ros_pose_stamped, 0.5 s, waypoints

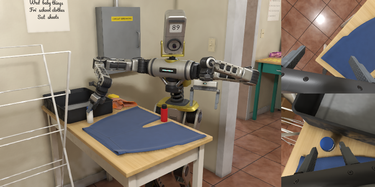R 478 -340 90, 7 -52 -85, -99 -14 1, 55. L 425 330 203, 26 2 -97, 8 -100 0, 110. Base. Camera 1662 676 631, -84 -47 -28, -49 87 -1
right_pose: {position: {x: 0.4778, y: -0.3395, z: 0.0896}, orientation: {x: 0.726, y: -0.630, z: 0.205, w: 0.183}}
right_gripper: {position: 0.0549}
left_pose: {position: {x: 0.4250, y: 0.3298, z: 0.2027}, orientation: {x: -0.990, y: -0.042, z: -0.132, w: 0.005}}
left_gripper: {position: 0.1100}
base: {forward: 0.0000, left: 0.0000, turn_left: 0.000}

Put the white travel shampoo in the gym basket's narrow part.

right_pose: {position: {x: 0.4801, y: -0.3633, z: 0.0510}, orientation: {x: 0.728, y: -0.628, z: 0.211, w: 0.178}}
left_pose: {position: {x: 0.4249, y: 0.3301, z: 0.2025}, orientation: {x: -0.990, y: -0.042, z: -0.132, w: 0.005}}
base: {forward: 0.0001, left: 0.0001, turn_left: 0.000}
